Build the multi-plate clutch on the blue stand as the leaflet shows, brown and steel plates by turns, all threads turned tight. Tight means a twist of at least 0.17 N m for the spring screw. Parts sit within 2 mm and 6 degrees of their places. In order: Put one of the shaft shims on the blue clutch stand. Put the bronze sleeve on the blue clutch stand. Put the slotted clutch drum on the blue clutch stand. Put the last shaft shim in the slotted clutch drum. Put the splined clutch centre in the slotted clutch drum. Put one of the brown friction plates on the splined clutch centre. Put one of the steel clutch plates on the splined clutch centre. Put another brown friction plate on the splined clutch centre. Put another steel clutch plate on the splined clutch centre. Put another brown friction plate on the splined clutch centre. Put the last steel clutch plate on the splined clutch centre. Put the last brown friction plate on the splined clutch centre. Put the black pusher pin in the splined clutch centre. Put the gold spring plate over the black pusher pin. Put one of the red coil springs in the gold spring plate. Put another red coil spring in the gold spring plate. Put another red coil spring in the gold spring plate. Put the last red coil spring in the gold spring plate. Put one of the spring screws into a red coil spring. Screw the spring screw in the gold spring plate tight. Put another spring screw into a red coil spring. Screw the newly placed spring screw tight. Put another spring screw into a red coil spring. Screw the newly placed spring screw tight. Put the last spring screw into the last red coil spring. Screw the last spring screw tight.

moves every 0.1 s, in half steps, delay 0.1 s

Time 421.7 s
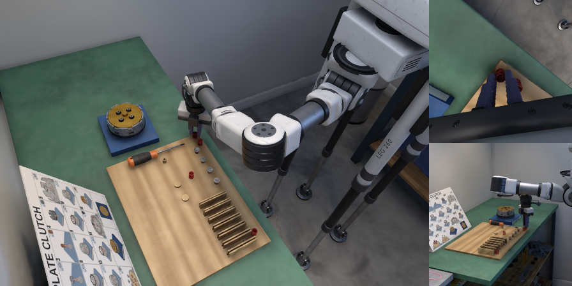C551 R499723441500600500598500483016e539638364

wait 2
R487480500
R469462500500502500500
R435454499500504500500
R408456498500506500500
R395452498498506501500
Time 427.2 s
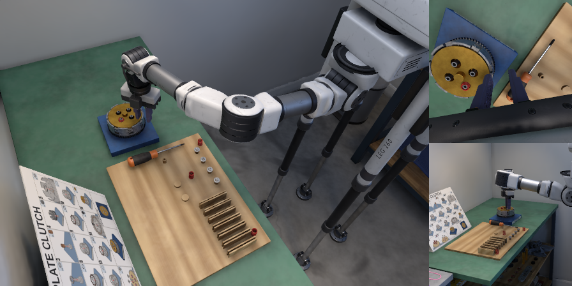C551 R460704438499600499595500470028e528634379

R606538491
R606536491502502499500
R605534489
R605530489502500499500
R602528492e546510455
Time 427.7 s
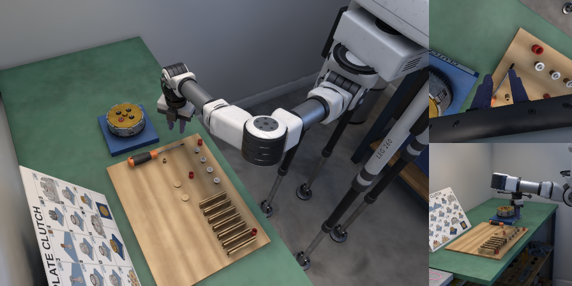C551 R486713435499600500595501469028e540635364

R580526494e535512467
R553526495
R526516497
hold
hold
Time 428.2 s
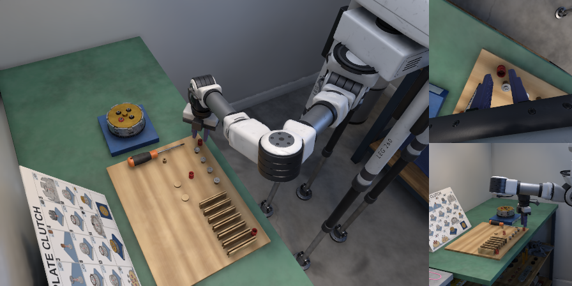C551 R504719433499600500595501470028e547637357

hold
hold
R500508500502500499500
R500516500
R499522498
R500520500
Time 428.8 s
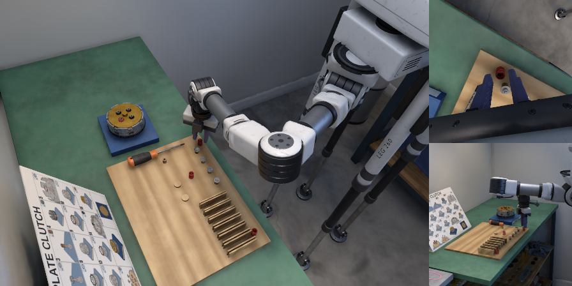C551 R504722433500600501595500470028e547638357

R500512500
hold
hold
R500500500500500500472
hold
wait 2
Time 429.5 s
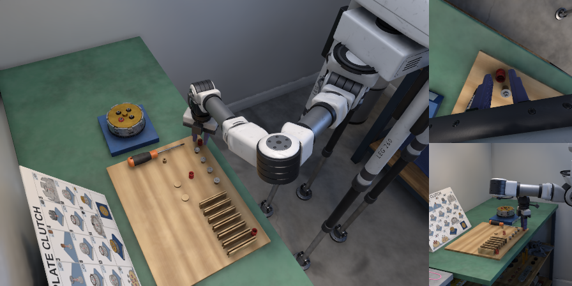C551 R504723433500600501595500470023e547639357

hold
hold
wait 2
R491482502
R477464506
R447458515
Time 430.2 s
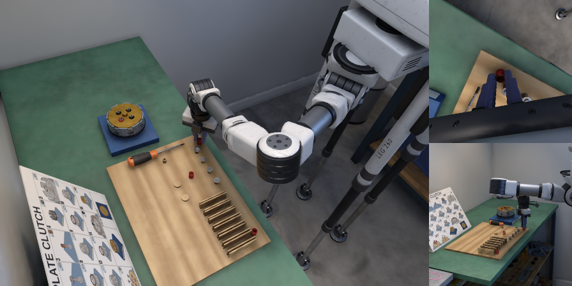C551 R502720434500600501595500470016e546637357

R421464523
R407462529
R406456527498500501500
R409446528
R412442525
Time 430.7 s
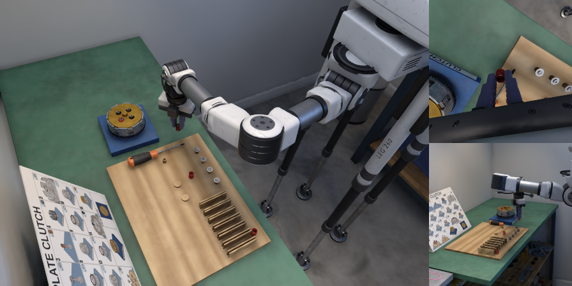C551 R480708440501600500595500470016e535634369

R415440525
R415444525
R409452528
R405468529
R402492528
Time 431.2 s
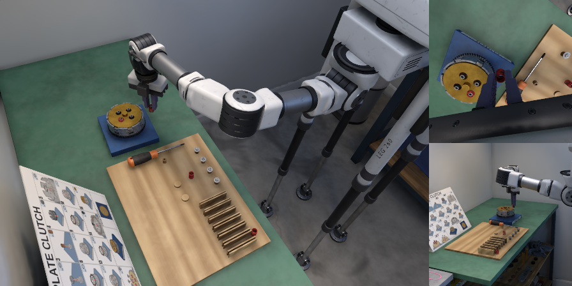C551 R457695447501600501595499470016e524632386

R406516527
R427530521
R452532514
R478520505
R493508501
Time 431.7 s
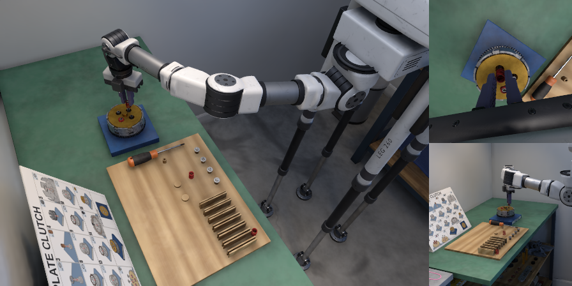C551 R441700452501600501595500470016e517638402

hold
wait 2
R502502499
R503504497
R500508497
R500510500
